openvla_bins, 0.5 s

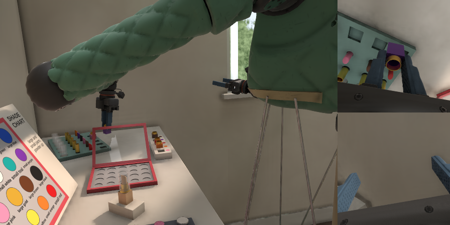R 270 -162 1443, -80 -25 54, 59 -21 78, 110. L -265 58 1172, -5 99 11, 68 12 -72, 24. Base. Camera 1155, -5 -98 -20

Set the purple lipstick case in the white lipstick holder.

128 128 128 128 128 128 255 182 123 122 125 61 113 42 128 128 128
